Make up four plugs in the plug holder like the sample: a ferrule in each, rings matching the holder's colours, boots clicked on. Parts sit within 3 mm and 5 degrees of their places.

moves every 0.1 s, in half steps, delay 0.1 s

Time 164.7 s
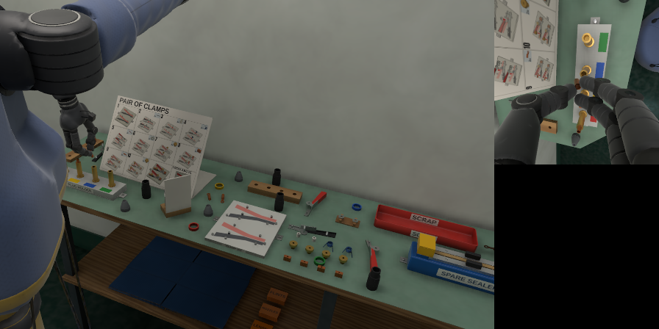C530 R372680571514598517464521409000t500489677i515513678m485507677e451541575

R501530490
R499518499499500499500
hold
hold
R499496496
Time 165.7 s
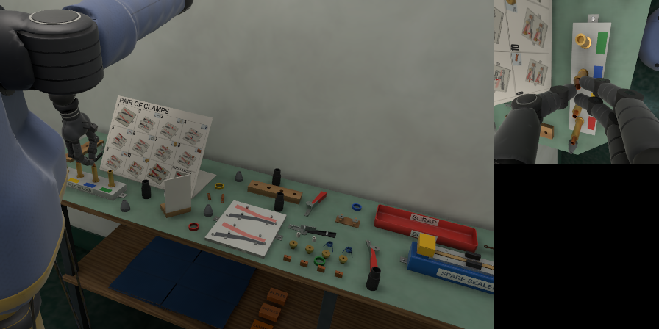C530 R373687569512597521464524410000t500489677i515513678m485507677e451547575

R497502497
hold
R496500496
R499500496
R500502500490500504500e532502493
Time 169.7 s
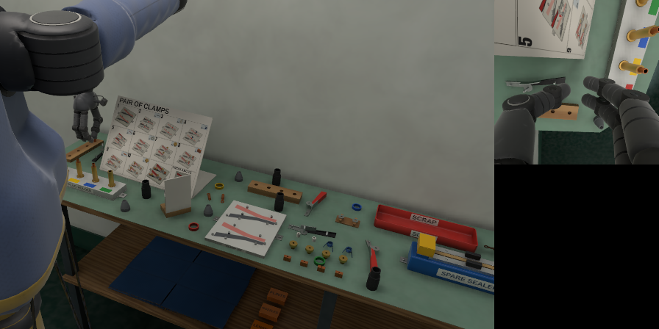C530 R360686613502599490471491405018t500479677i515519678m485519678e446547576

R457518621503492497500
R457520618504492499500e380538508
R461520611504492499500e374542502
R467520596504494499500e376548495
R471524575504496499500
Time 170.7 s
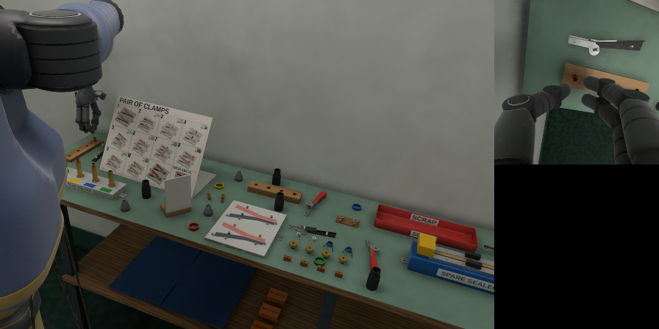C530 R345700655504599491480492402018t500479677i515519678m485519678e397568577

hold
hold
R499508496
R500522497500498500500
R499530496
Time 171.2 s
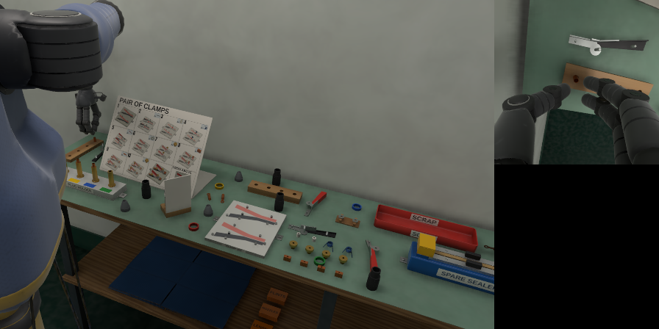C530 R345701655504600491480492402018t500479677i515519678m485519678e397569576

R499530496
R499524496
R500516494
R500508494
hold
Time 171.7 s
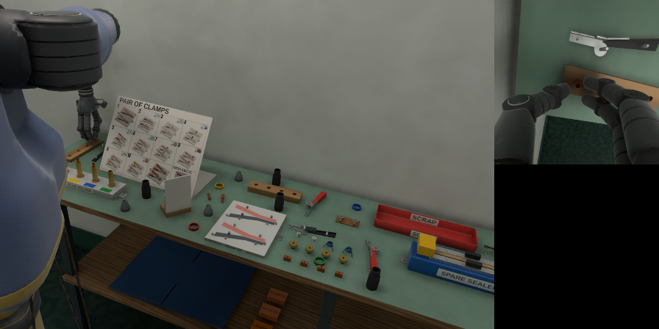C530 R345709655504600491481492402018t500479677i515519678m485519678e394575575

hold
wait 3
R501496493
hold
R501496496
hold
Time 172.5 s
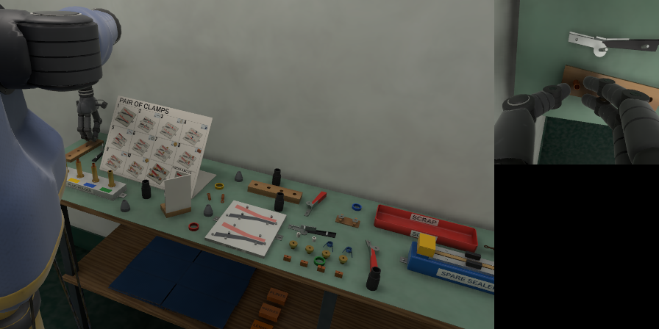C530 R345709654504600491480492402018t500479677i515519678m485519678e395575575

hold
Rt500505499i500496500m500497500
Rt500506499i500495500m500496500
Rt500506500i500495500
Rt500505500i500495500m500496500
Rt500504500i500495500m500496500
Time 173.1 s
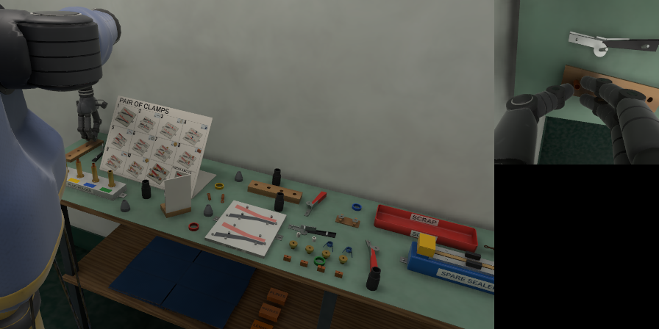C530 R345709654504600491481492402008t500485676i515515678m485516678e395576575

Rt500505500i500495500m500496500
Rt500499500i500499500m500496500
Rt500499500i500500499m500496500
Rm500496500
Rt500502499i500498499m500501500
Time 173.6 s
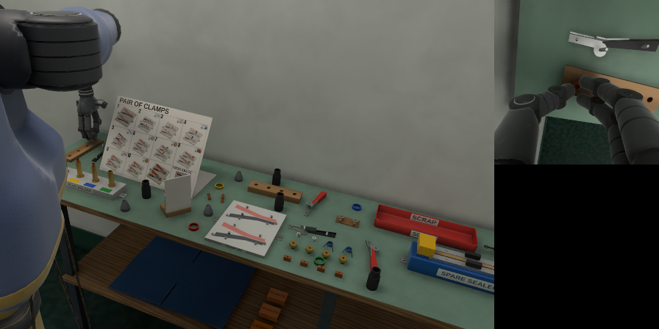C530 R345709654504600491481492402003t500486677i515513678m485510678e394576575

Rt500505498i500495499m500499499
Rt500506498i500494499m500499499
hold
R500486494i500495498
R500476494i500494498
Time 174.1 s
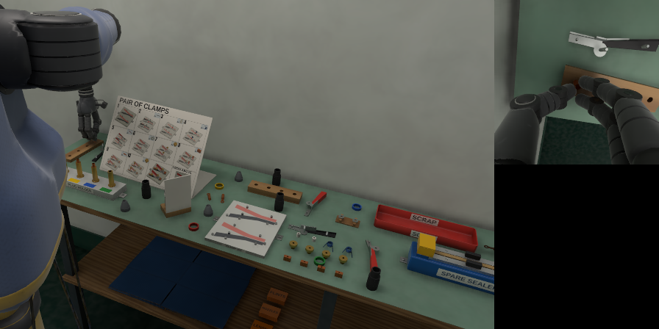C530 R345709654504600491481492402000t500488676i515512679m485508677e395576575

R500470497
R501474496
R500482497
hold
R499498496
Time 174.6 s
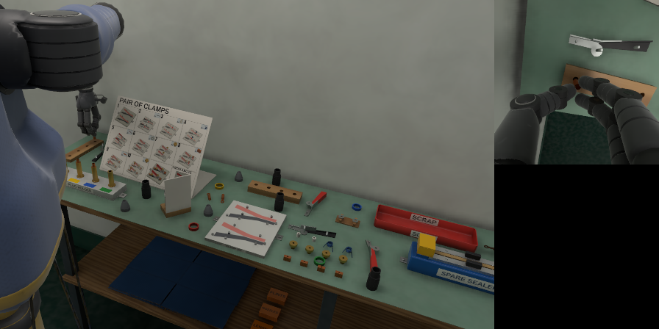C530 R345703654504600491480492402000t500488676i515512679m485508677e397571576

hold
R501494493
R503484483
R507472467500502500500
R512466442503504500500
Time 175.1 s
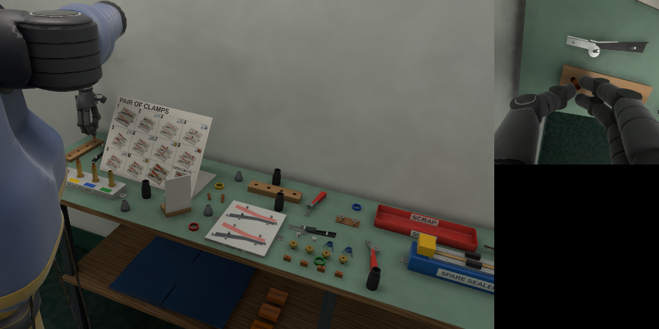C530 R346701652505600492480493402000t500488676i515512679m485508677e399570577

R516466421504504499500
R518468402504504499500
R519470392506504497500
R523472382507506499500
R527470381507506499500
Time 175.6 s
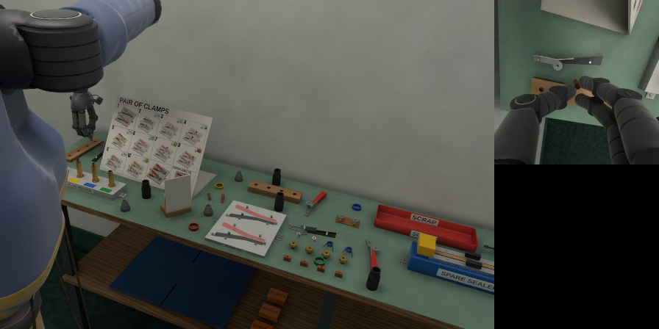C530 R351693629506600498477499403000t500488676i515512679m485508677e426558579

R534468380508508497500
R540468382507508496500t500503499i500493497
R547468384507508496500e562478488
R554468388508508494500
R561470392508508494500
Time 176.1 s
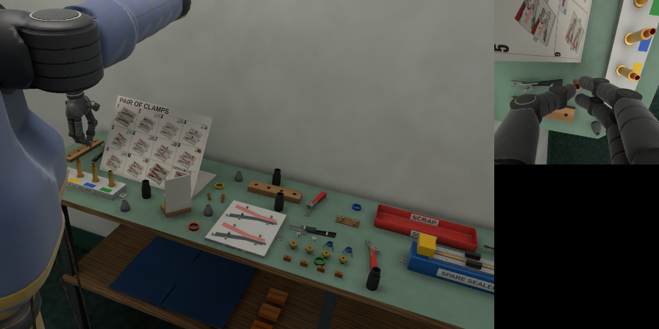C530 R362685599508599508470510405000t500488676i515512678m485508677e449551576

R567470395507506496500
R573472400507506496500e561480481
R573478403506506494500e554480483
R566488413504506496500e534476486
R555498427503504497500e525482488
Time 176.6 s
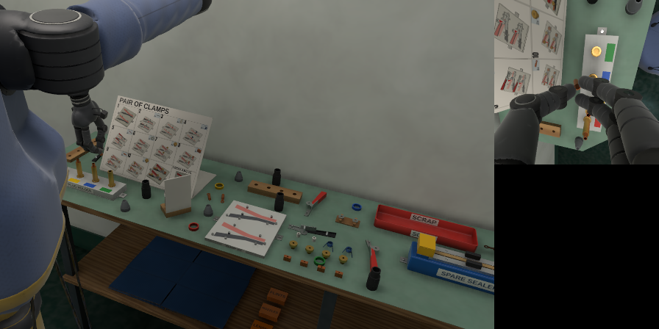C530 R381678573511598516465519408000t500488676i515512678m485508677e465545572

R542512446501504496500
R527526464
R514532480
R504530493
R500520497
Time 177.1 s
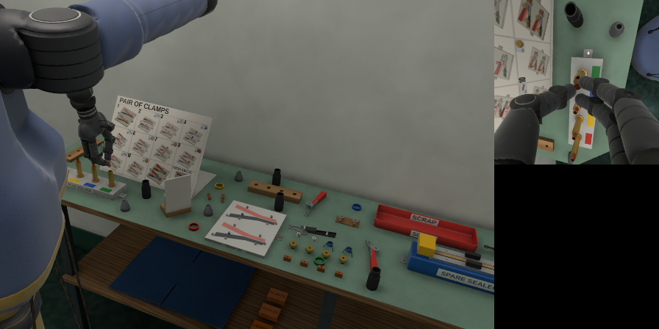C530 R390684563513598517464520409000t500488676i515512678m485508677e469546570

R499508496
hold
hold
R499496499
hold
hold
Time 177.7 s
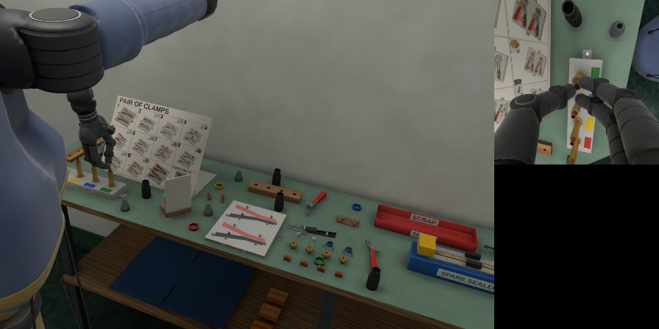C530 R390686563514598516464520409000t500488676i515512678m485508677e469549571

R497496500
R496496501
hold
hold
R499502496506500500500
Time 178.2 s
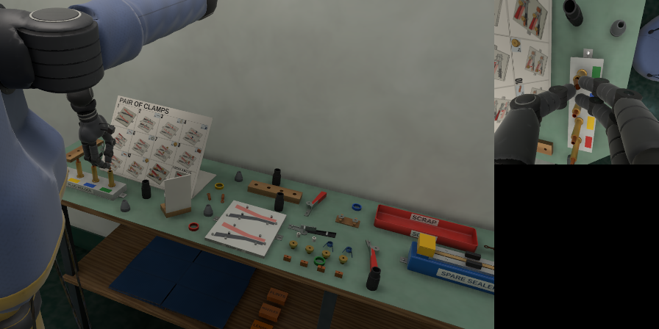C530 R389686563514598516464520409000t500488676i515512678m485508677e469549571

R500506494510498499500
R499506496507498499500
R497504497
R499504499
R500504497
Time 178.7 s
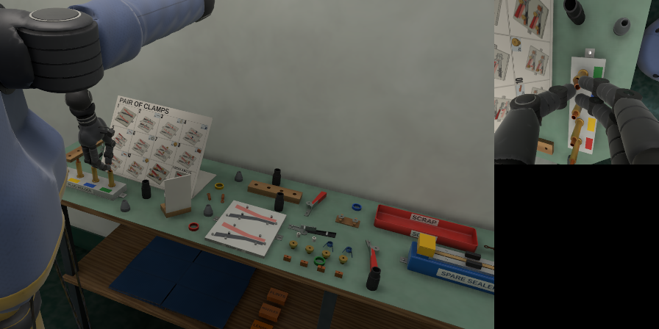C530 R390688563514597521465524410000t500488676i515512678m485508677e467550571

hold
R497500497
R496500496
hold
R500500500490500504500
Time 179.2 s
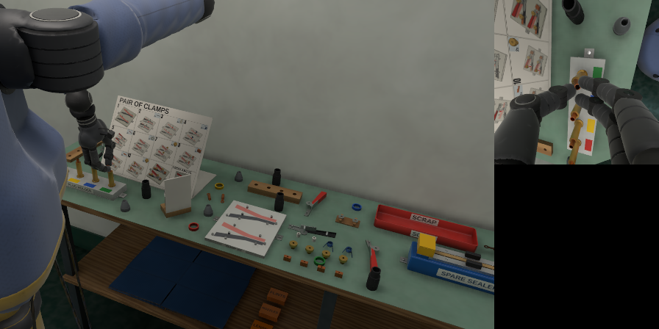C530 R389689563514597521465524410000t500488677i515512678m485508677e466551571

R503500506480500509500
R504500510472500512500
R504500510470500513500e563504473
R501498507480500509500
hold
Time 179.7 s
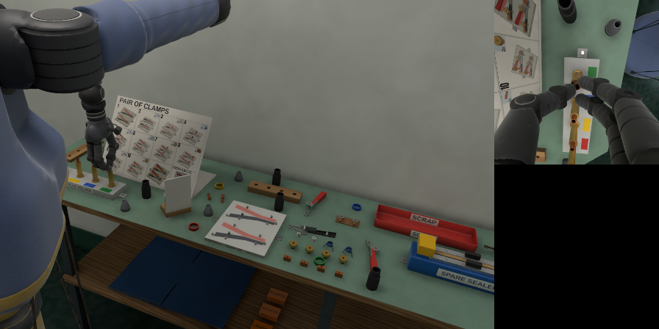C530 R390689564506600501463503407000t500488677i515512678m485508677e478552567

hold
hold
hold
hold
hold
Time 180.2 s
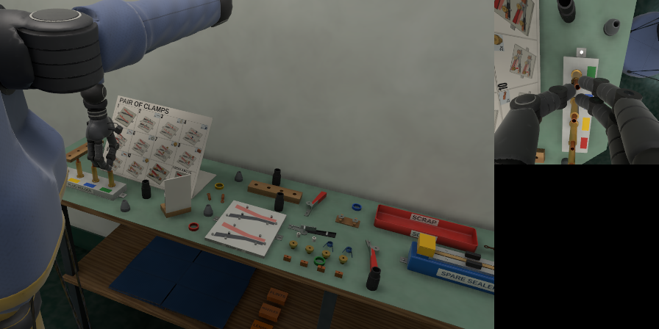C530 R390689564505600499463502407000t500488677i515512678m485508677e480552566

R499498496
R499498496
hold
hold
R501510501492500503500
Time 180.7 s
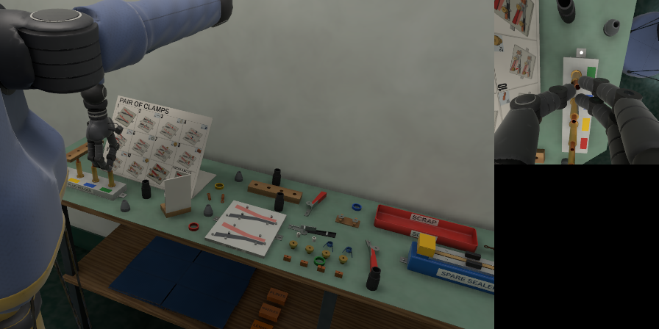C530 R390689564505600500463502407000t500488677i515512678m485508677e480552566

R501518504486500506500
R500514503489500506500
hold
R499498499
hold
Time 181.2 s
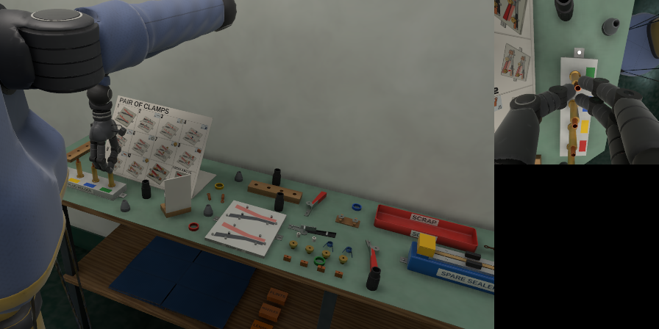C530 R391692565502600492464493407000t500488676i515511678m485508677e483554565

Rt500503499i500495498
Rt500501500i500498500
Rt500499500i500501500m500501500
Rt500498500i500502500m500503500
Rt500496500i500503500m500504500
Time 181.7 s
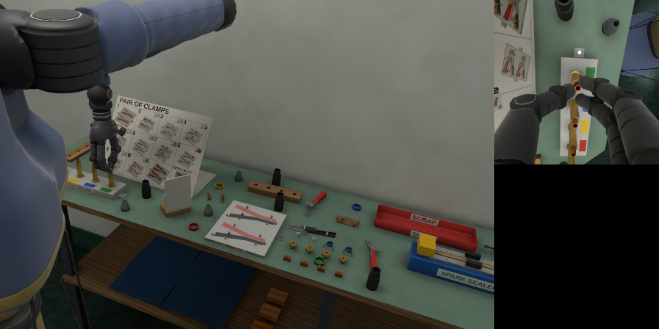C530 R391692565502600492464493407001t500487677i515512678m485508677e483554565

Rt500496500i500504500m500504500
hold
Ri500501500m500503501
Rm500503501
Rm500503501
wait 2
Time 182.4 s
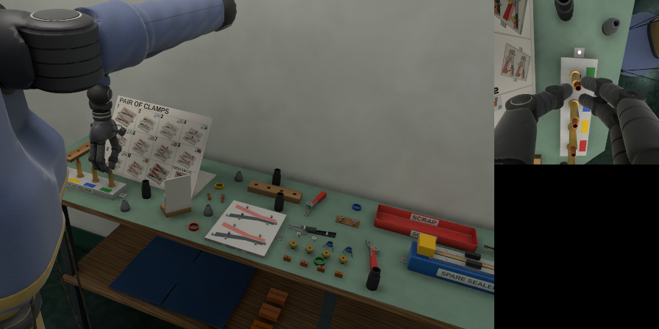C530 R391692565502600492464493407010t500483677i515516678m485515678e483554565

R499478496t500492500i500508500m500509500
R501460496t500486500i500514500m500514500
R517460494t500488500
R535470490501500501500
R566484484503500503500e577486456
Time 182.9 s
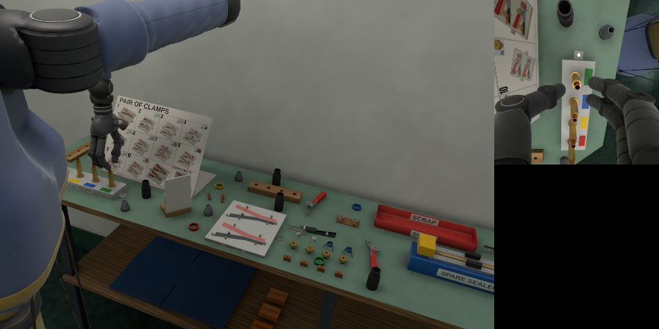C530 R395685564502600493464494407036t500470677i515529678m485528678e489550561

R595494478503500503500
R607502477504500504500
R602508477504500504500
R582514480503502503500e587512429
R556518485501500501500e553512452
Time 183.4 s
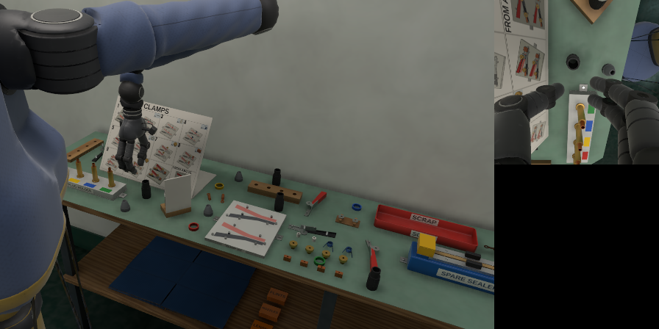C530 R419686560498600496464496407037t500469677i515530678m485529678e512551546

R530524493e528512474
R511528497501500499500
R501516499
hold
hold
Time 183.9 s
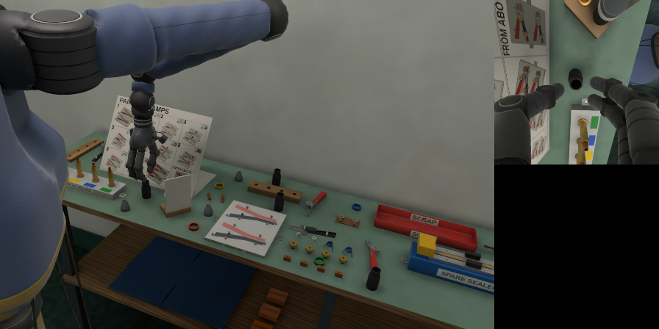C530 R425692559498600497464496407037t500469677i515530678m485529678e518554540

hold
hold
hold
R496498499
hold
hold
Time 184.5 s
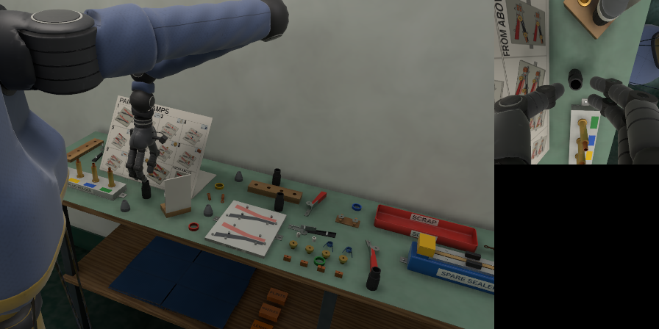C530 R425692558498600497464496407037t500469677i515530678m485529678e518554540

hold
R499512499
R499528501
R499540501
R499544501
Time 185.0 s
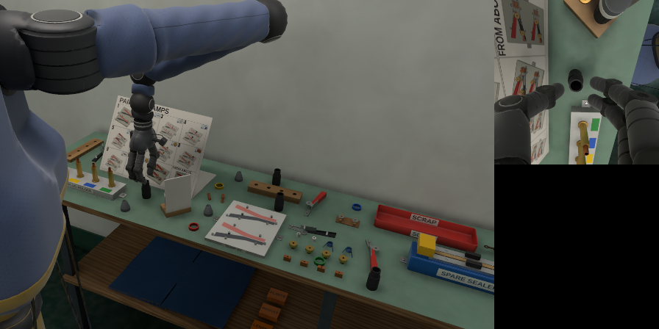C530 R425695559498600497464496407037t500469677i515530678m485529678e518556541

R499546499
R499542499
R500532497e506540491
R499522496e513536487
R500510497e510520490
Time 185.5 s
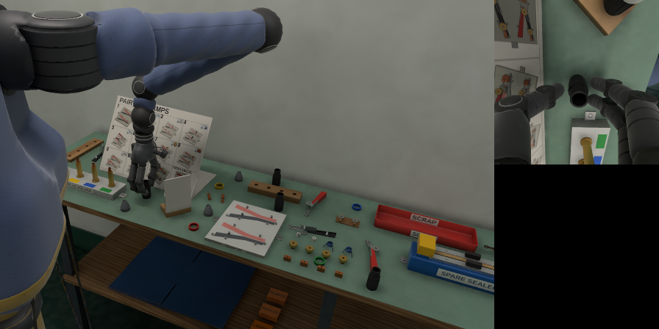C530 R424707559498600496464496407037t500469677i515530678m485529678e516564542

hold
hold
hold
Rt500506500i500494500m500495500
hold
hold
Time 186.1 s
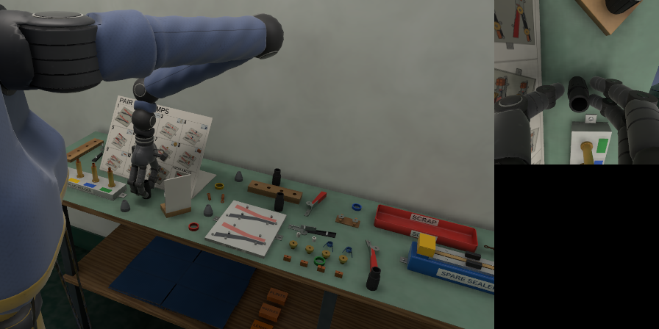C530 R425709559498600497463496407036t500470677i515529678m485529678e517566541

Rt500506500i500494500m500495500
Rt500506500i500494500m500495500
Rt500506500i500494500m500495500
Rt500502499i500498499m500499500
Rt500507497i500495497m500496498
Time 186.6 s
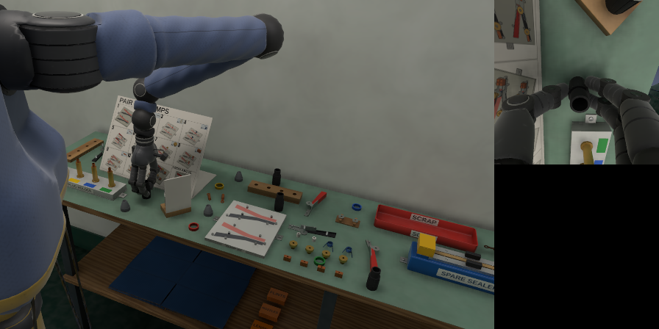C530 R425709559498600497463496407022t500478678i515522679m485522678e517566541

Rt500512495i500490496m500492497
Rt500516494i500488496m500489496
R497490497
R497480497
R499470499i500488496m500489496
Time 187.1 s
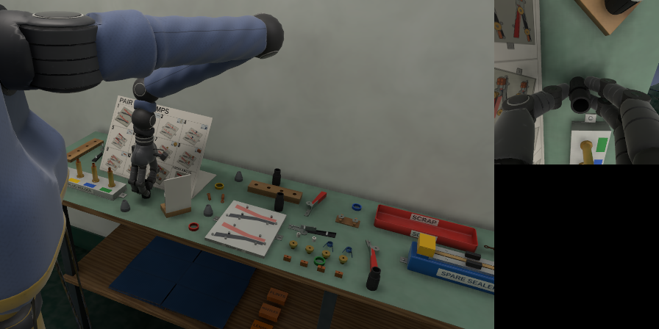C530 R424708559498600497464496407019t500480676i515521678m485522678e517566541

R499468499
R499474499
hold
hold
hold
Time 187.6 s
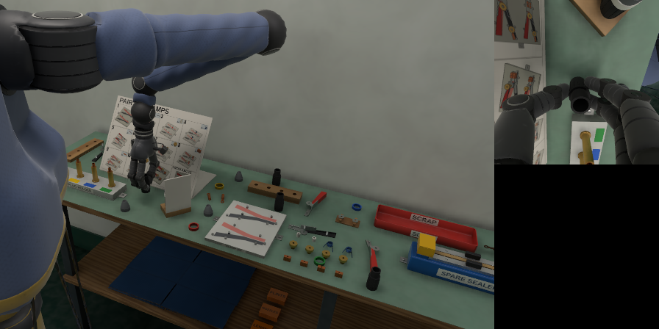C530 R424703559498600497463496407019t500479676i515521678m485522678e518563540

hold
R497474497
R493446499
R482420502e504462499
R468408504e490454510
R446408512501500499500e472454526
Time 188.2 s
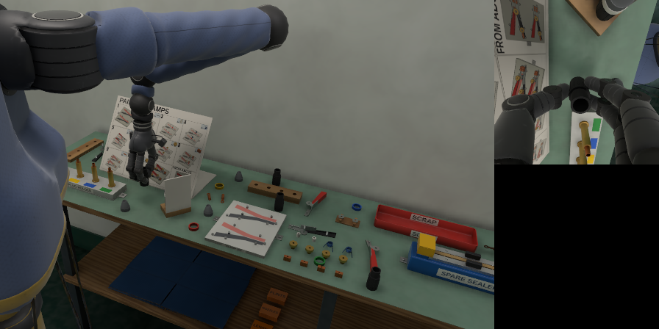C530 R423693559498600497464496407019t500479676i515521678m485522678e519559540

R427420518504500499500e449458543
R405440525506500497500e421468563
R387454529507500496500e404474574
R377474531510500496500e383486579
R372488531510500496500e375492576
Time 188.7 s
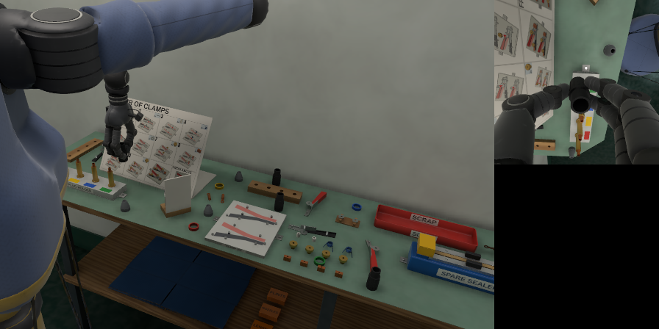C530 R402674565499600502463501407019t500479676i515521678m485522678e501548554

R370496532511500497500e370498569
R370502532513500496500e366506562
R373508532513500496500e363508553
R373508532511500497500e362502543
R384506529510500499500e369472531
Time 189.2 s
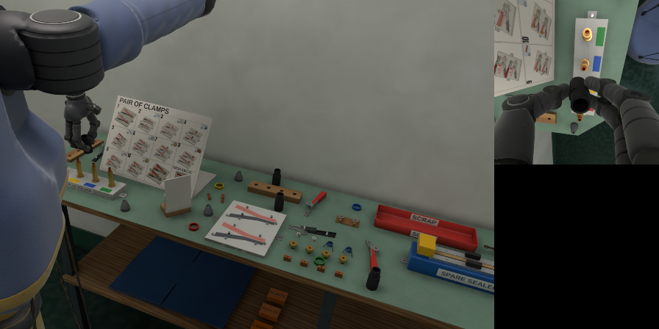C530 R368675575503599511463512408019t500479676i515521678m485522678e463547572

R398512523508500500500e384476521
R422510519506500500500
R448520513503500500500
R475528506
R492530500
